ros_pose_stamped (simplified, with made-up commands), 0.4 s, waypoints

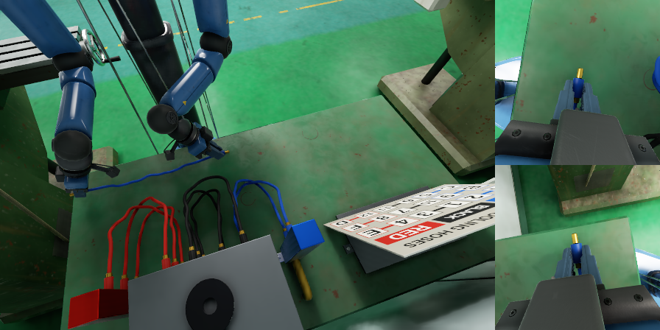R 344 -314 50, 0 -50 -87, -100 0 0, 15. L 343 128 52, 5 50 -86, 100 0 6, 16. Base. Camera 764 126 667, -48 12 -87, 29 96 -4
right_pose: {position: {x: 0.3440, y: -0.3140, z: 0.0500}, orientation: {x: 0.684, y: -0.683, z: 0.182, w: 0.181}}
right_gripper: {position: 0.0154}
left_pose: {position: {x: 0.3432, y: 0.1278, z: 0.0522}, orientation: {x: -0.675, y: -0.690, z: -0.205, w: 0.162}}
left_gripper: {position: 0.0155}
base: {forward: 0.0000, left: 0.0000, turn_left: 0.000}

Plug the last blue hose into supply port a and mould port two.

right_pose: {position: {x: 0.4080, y: -0.2343, z: 0.1237}, orientation: {x: 0.811, y: -0.524, z: 0.219, w: 0.143}}
right_gripper: {position: 0.0000}
left_pose: {position: {x: 0.4224, y: 0.1688, z: 0.1079}, orientation: {x: -0.802, y: -0.530, z: -0.251, w: 0.114}}
left_gripper: {position: 0.0004}
base: {forward: 0.0001, left: 0.0000, turn_left: 0.000}
